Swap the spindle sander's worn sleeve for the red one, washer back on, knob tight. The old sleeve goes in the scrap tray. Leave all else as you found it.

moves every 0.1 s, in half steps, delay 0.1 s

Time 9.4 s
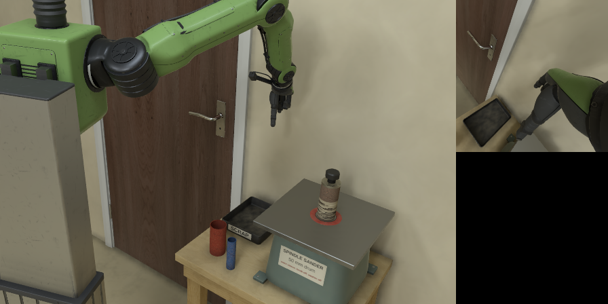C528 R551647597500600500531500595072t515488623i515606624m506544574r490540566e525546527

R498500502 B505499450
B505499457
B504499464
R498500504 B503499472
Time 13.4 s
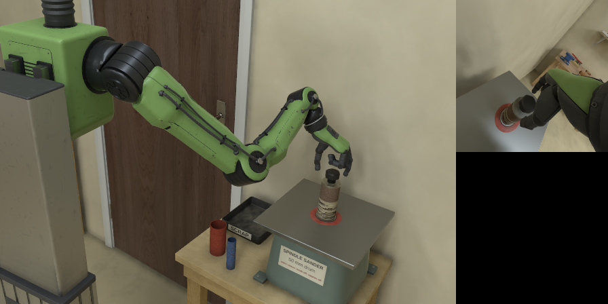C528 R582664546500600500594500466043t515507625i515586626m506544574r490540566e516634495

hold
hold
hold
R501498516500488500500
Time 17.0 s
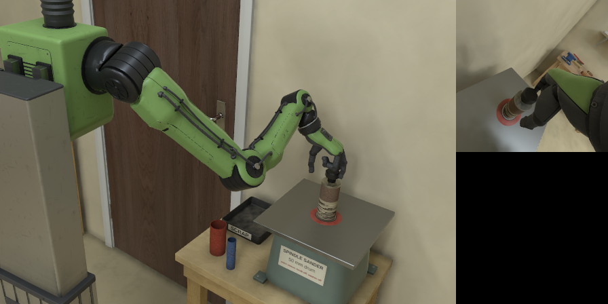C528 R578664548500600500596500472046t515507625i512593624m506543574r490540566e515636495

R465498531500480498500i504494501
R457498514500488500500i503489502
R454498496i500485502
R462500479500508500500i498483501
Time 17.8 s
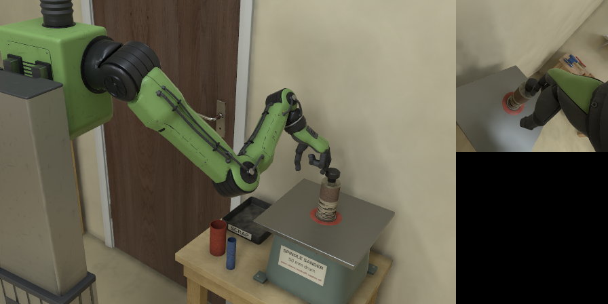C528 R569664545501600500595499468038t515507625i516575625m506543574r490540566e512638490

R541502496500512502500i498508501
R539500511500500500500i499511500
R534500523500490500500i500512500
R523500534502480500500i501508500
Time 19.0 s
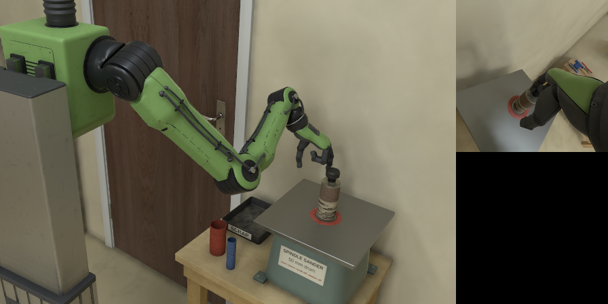C528 R568663550501600500597499477039t515507625i519579625m506543574r490540566e512639492

R518500459500526502500i496500500
R536502477500520502500i497503500
R541502496i498507500
R537500515500498500500i499510500
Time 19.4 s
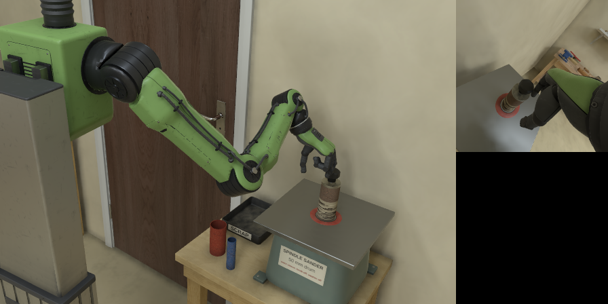C528 R573663543500600499593500463038t515507625i514576625m506543574r490540566e514637491

R534500523502490500500i500511500
R534500519502492500500i501506500
R531500511500498500500i503501501
R518498504
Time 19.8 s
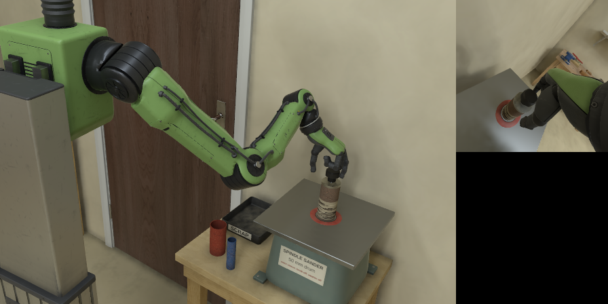C528 R581664546499600500594500466044t515507625i514588625m506543574r490540566e516634495

R506498497500502498500i501499500
Ri500498500
hold
R498500502
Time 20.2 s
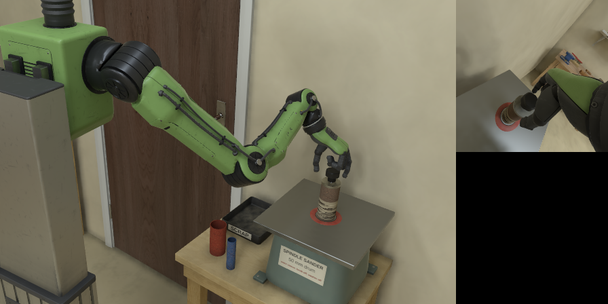C528 R581663545500600500594500465043t515507625i515587625m506543574r490540566e516634495

R488500503500498500500
R478500504500496500500
R477500510500492500500
R482500517500488500500
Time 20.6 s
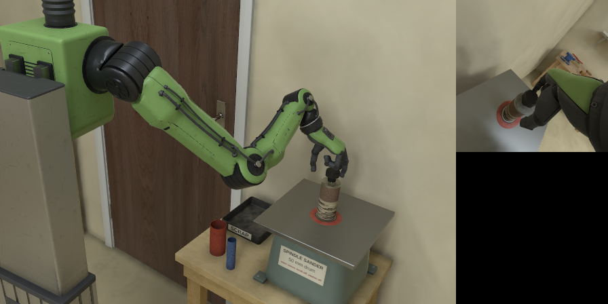C528 R578663546500600500595500468045t515507625i515591625m506543574r490540566e515635494

R486500519500488500500
R488500521500488500500i502492501
R486500521500490500500i502488501
R480498518500490500500i502485501
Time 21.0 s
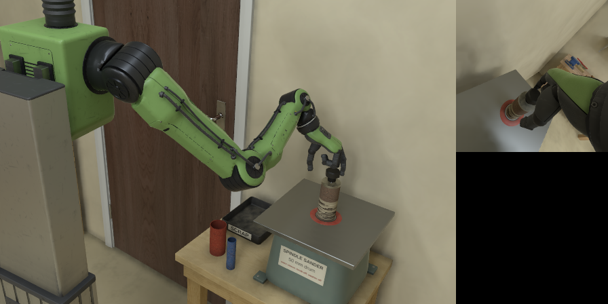C528 R577664549500600500597500475049t515507625i515598624m506543574r490540566e514636495

R477500514500492500500i502482501
R473500508i501479501
R470498499500498502500i499478501
R470500493i498478500
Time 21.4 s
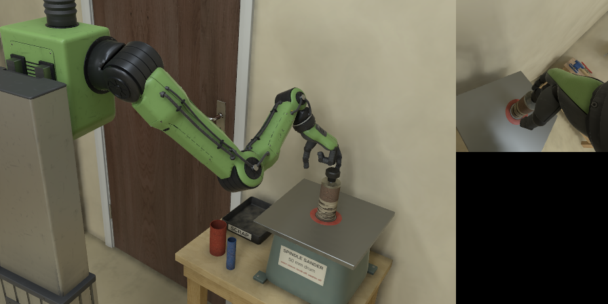C528 R574663553501600501598499481044t515507625i520589625m506543574r490540566e513638495

R475500484498504502500
R484500479500506500500i497493500
R491500483500508500500i497501500
R495502488500510502500i497505501
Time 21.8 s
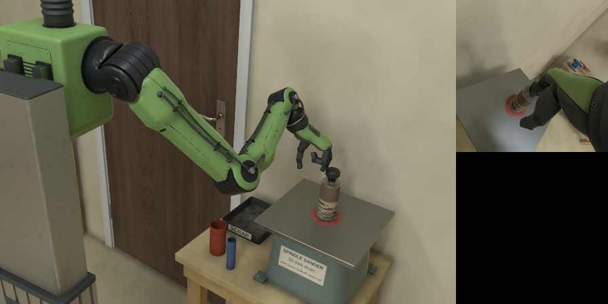C528 R569663549501600500597500477035t515507625i516572625m506543574r490540566e512639492

R497502490500510502500i497509501
R501502488500510500500i497511501
R507502485500510500500i498513500
R514500483500512500500i498514499
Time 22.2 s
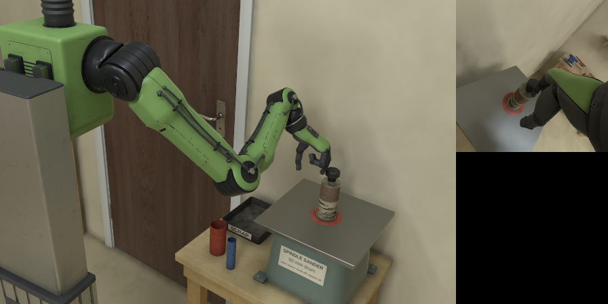C528 R569663547500600500596500471037t515507625i514575626m506543574r490540566e512638491

R519500488500510500500i499516499
R525502494500508500500i500517499
R526502500i501517499
R526500506500502500500i502514499
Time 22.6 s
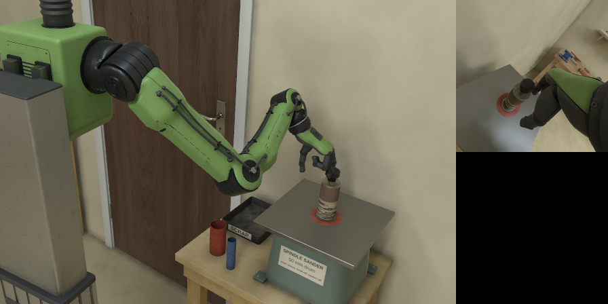C528 R572663544500600500593500464044t515507625i512589625m506543574r490540566e513637491

R523500510500498500500i503508499
R519498512500496500500i503502500
R513498513500494500500i503498500
R511498513500492500500i502495501
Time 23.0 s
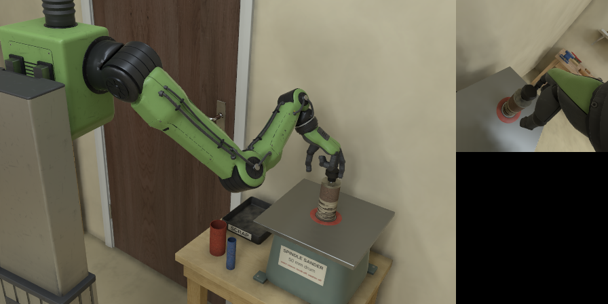C528 R576663546500600500594500466048t515507625i514597624m506543574r490540566e515636494

R522500506500498498500i502493501
R530500499500504498500i501491501
R524500496i500492501
R510500497500502500500i499496501
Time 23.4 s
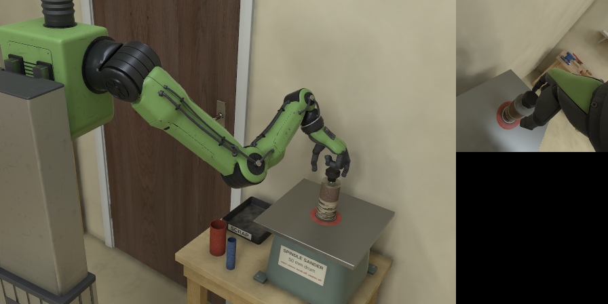C528 R581663546500600500594500466044t515507625i516588625m506543574r490540566e516634495

hold
hold
R498498500
hold
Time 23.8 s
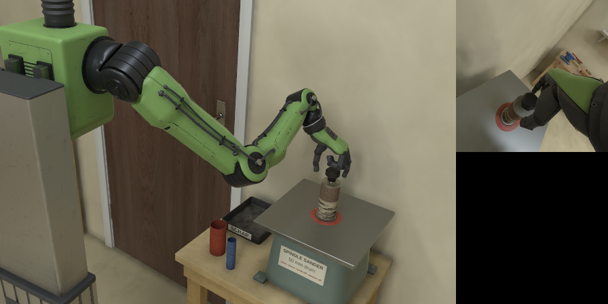C528 R581663546500600500594500465043t515507625i515587626m506543574r490540566e516634495

R500500500504508498500t500503500i500497500
R500500496515522493500
R498500496523532488500i500497500
R499500494527536484500t500503500i500496500
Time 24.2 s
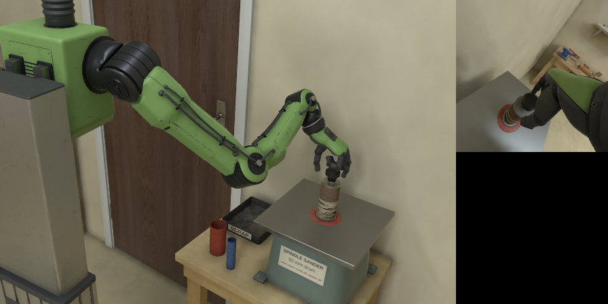C528 R581663546505599509588500453039t515509625i515584626m506543574r490540566e516635493

R499500494534536481500
R497502492542536474500t500503500i500496500
R497502494536534479500t500503500i500495500
R500500496520532498500t500503500i500495500
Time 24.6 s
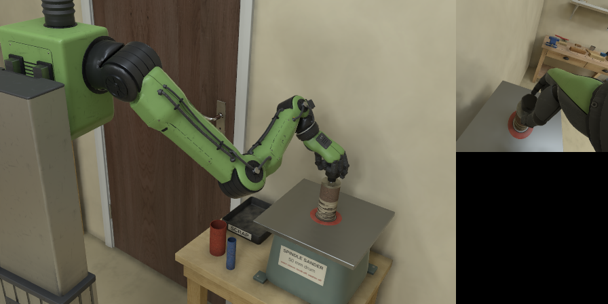C528 R582663545525592530574502432034t515512625i515579626m506543574r490540566e514637485

R504498502505524508500t500503500i500494500
R502500504t500504500i500494500
Rt500504500i500494500
R498500498500500500500t500504500i500498500
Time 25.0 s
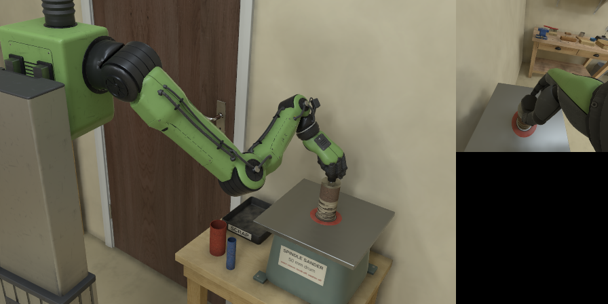C528 R582663545525592530566506425027t515517625i515574626m506543574r490540566e514636489

Rt500505500
Rt500505499
Rt500501499i500497499
Rt500505499i501490498m500500499r500500499
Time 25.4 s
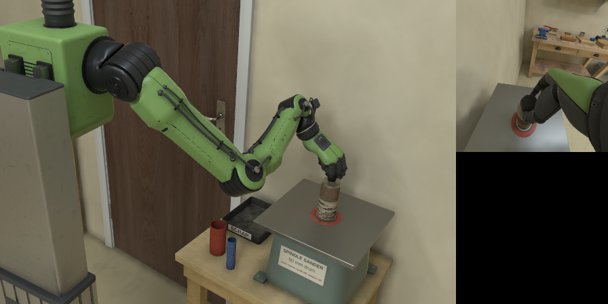C528 R582663545525592530566507425024t515520624i515575626m506543574r490540566e514636489

R500500500500492496500t500509499i501485497m500500497r500500497
R498500500499476486500t501514498i502482496
R500498504484464495500m500500497r500500497
R505496508460460519500m500500497r500500497
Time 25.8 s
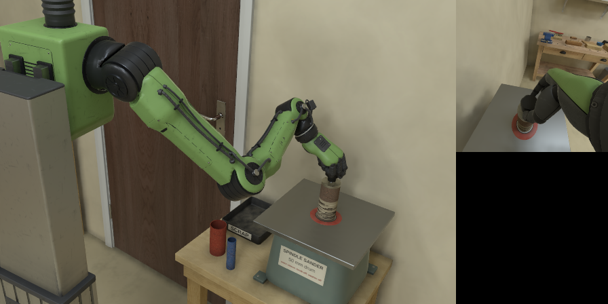C528 R582663545525592530576500435022t517521624i515572625m506544571r490540563e514637485

R507496511449460532500t498513497m500500497
R505496510455460528500m500500497r500500497
R503496506466460517500
R500498502475460510500t501511498m500500497r500501497
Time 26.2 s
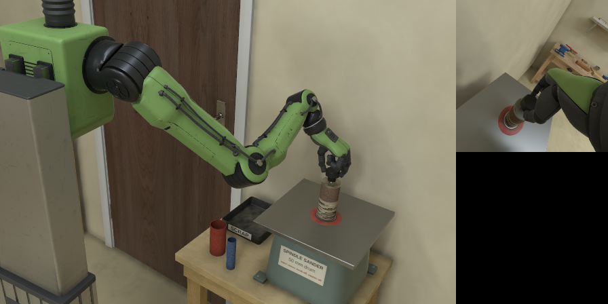C528 R583663546501600503591500459021t515522624i515573626m506544567r490540559e517634495

R500498504477458506500
R500498504478458504500m500500497r500501498
R497498506478460504500
R497498506480460502500
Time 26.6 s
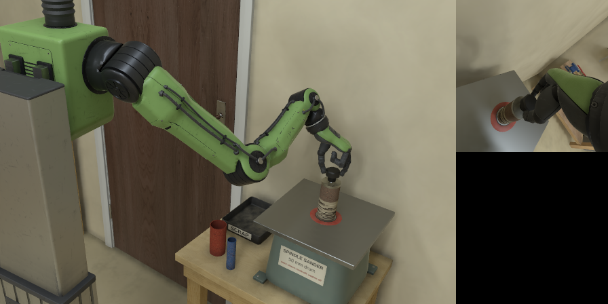C528 R583663546498599487599500488022t516521624i515573626m506544564r490542557e517633496

R495500506480460500500m500501499r500501499
R496500504480460498500
R496500504480460496500
R493500505480460496500
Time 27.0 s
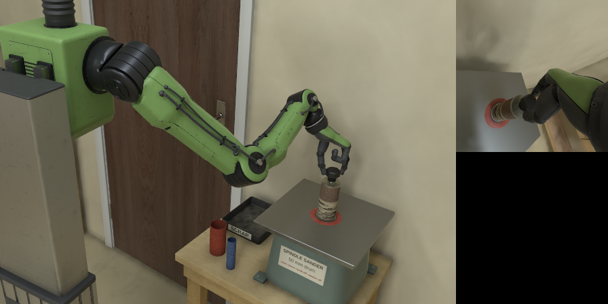C528 R583663546505596473599500517022t516521624i515572626m506545563r490542556e516634495

R494500503480460494500
R494500503481460492500
R494498503485468493500
R494496501
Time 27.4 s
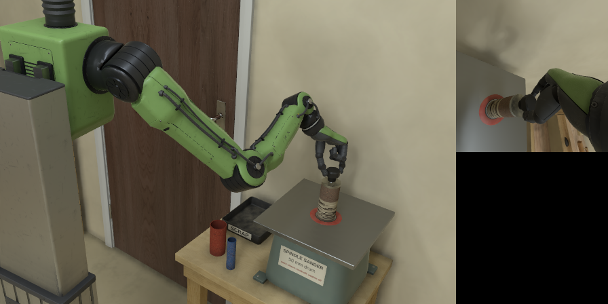C528 R583663546517591463590500543022t516521624i515573626m506545563r490542556e515636492

R496492502
R496488502500500500500
R496488502
R496488502
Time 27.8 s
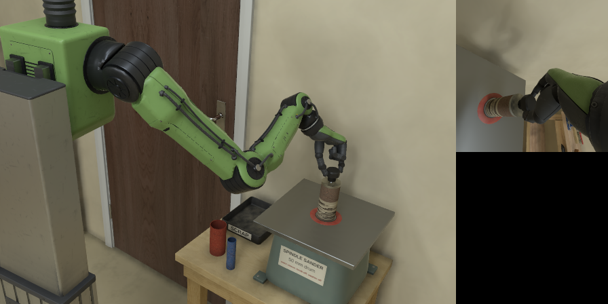C528 R583663546518591462590500544022t516521624i515572626m506545563r490542556e515636492

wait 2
R496488502t499506499i500492499
Rt499500500i499500500
Rt500498500i500501500
R498492500504506500500t500497500i501502500
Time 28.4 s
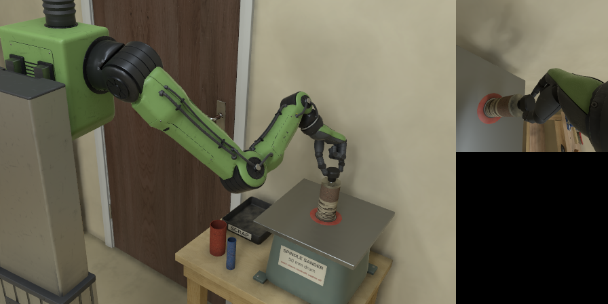C528 R582661546519591463590500544024t516520624i515575626m506545563r490542556e515636492

R502498496517538508500t500496500i501503500
R507504493535572511500t500494500i500506500m500499503r500499502
R505504492545588508500i500506499m500500506r500499505
R501504492548592500500i500503499m500499507r500498506
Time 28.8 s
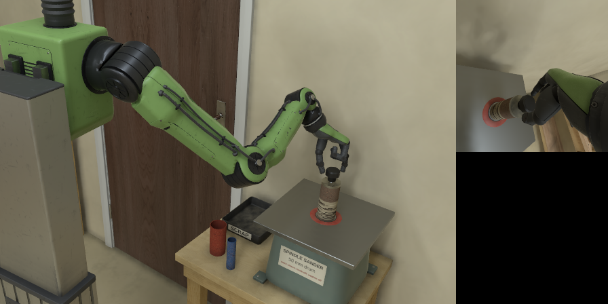C528 R583662546501598479600499504032t516514624i515580626m506544566r490542558e516634496

R499502490551592490500m500500506r500499506
R495502488556592483500t499499500m500500505r500499505
R493504487560590475500
R493506489561582473500m500500502r500500502
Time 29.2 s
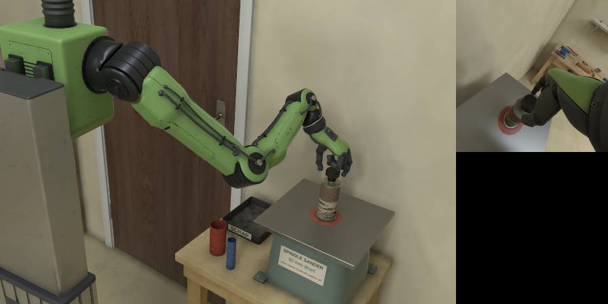C528 R582663546511598517581501441034t515513624i515581625m506544573r490540565e516635493

R495504492540552481500i500499500
hold
R500500500502504498500
hold
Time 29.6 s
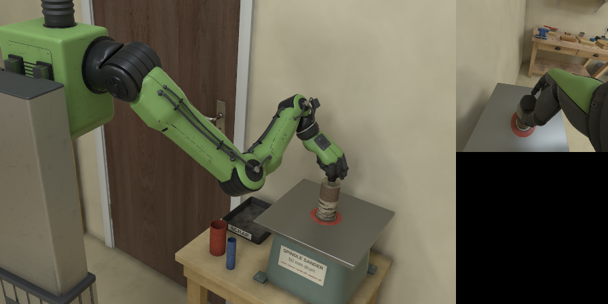C528 R582663545525592530566507425034t515513624i516580625m506544574r490540566e514636489

R500500502500500500500
hold
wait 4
Rt500505500i499495500
hold
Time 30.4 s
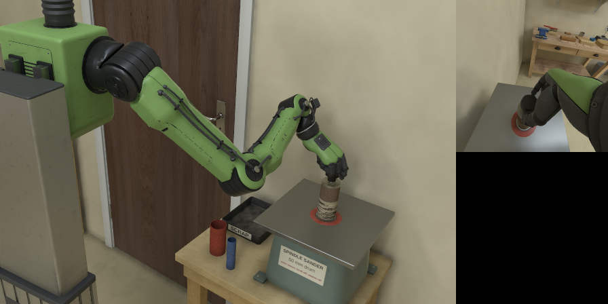C528 R582663545525592530566507425034t515513624i515580625m506544574r490540566e514636489

Rt500505500
Rt500504500i500496500
Rt500504500i500496500
Rt500504500i500501500
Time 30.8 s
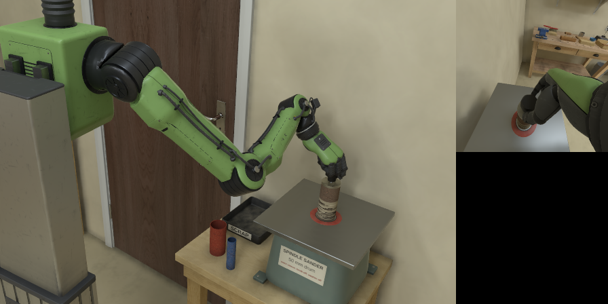C528 R582663545525592530566507425025t515519624i515575625m506544574r490540566e514636489

Rt500504500
Rt500502500i501496500
Rt500508498i501490499m500500498r500500498
Rt501513497i502485498m500500497r500500497
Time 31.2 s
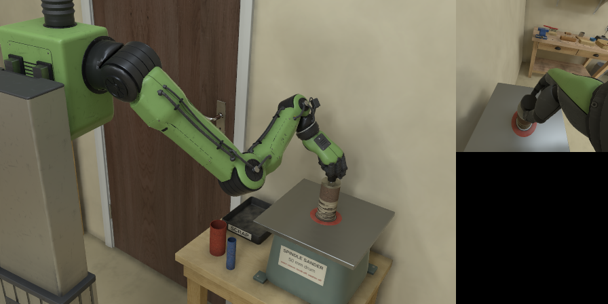C528 R582663545525592530566507425022t515522624i515575625m506544574r490540566e514636489

R498500500500492496500t501513497m500500497
R498500500499476486500t501515497i501485497m500500497r500500497
R500500504484464495500m500500497r500500497
R505496507460460519500t501514497i502485497m500500497
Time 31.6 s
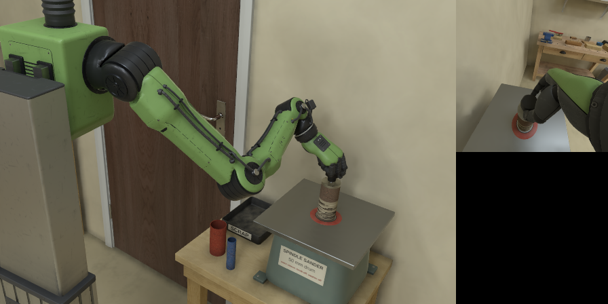C528 R582663545525592530576501435021t517522624i514574625m506544569r490540561e514637485

R507496511449460532500t499514497m500500497r500501497
R505496510458460526500
R503498506468458517500t499513497m500500497r500501497
R502498504475458510500
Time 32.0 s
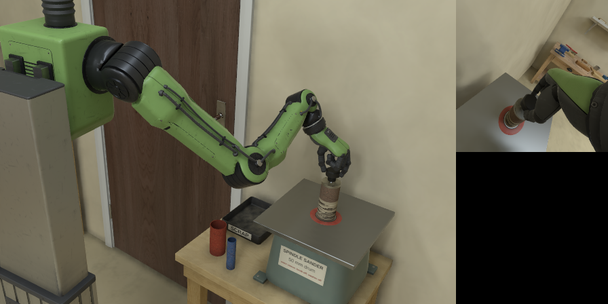C528 R583663546502600504591500460021t515523624i515574625m506544566r490541558e516634495

R500500502475460508500m500500497r500501498
R500500502477460506500
R500500504478460504500
R498502504480460502500m500501499r500501499
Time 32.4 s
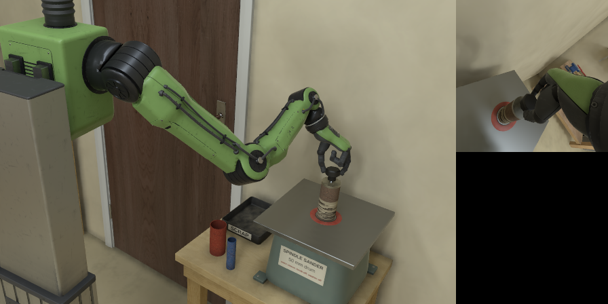C528 R583663546498599487599500488021t515523624i515574625m506544563r490542556e517633496

R498500502484468501500
R498496502
R500494500498496500500
R500490500
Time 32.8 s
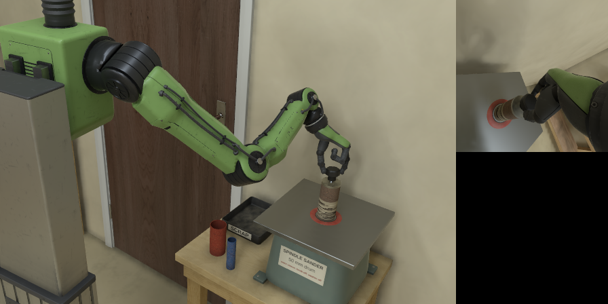C528 R583662546500598479600500502021t515523624i515574625m506545563r490543556e517634496

hold
hold
hold
hold
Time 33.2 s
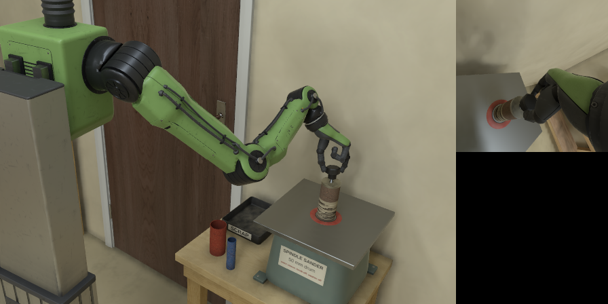C528 R582661546501598480600500502021t515523624i515574625m506545563r490543556e517633496

hold
hold
hold
hold
hold
